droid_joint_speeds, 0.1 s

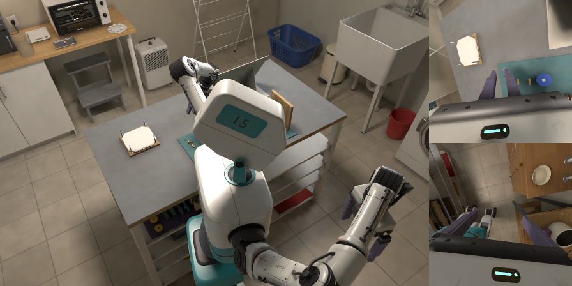R joints -16 138 46 101 140 -98 41, 360 -254 1239, 0 0 -100, 0 -100 0, 128. L joints 25 143 -78 101 -63 71 -116, -16 663 1034, -43 3 -90, 87 29 -41, 24. Torso joints 388. Base. Camera -109 -649 2132, 11 69 -72, 98 -19 -4

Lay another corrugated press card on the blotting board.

[0.01, 0.00, 0.00, 0.00, 0.01, -0.01, 0.01, 0.00, 0.19, -0.01, 0.58, 0.21, 0.06, 0.15, 0.53, 0.81, -0.002, 0.000, 0.000, 0.00]
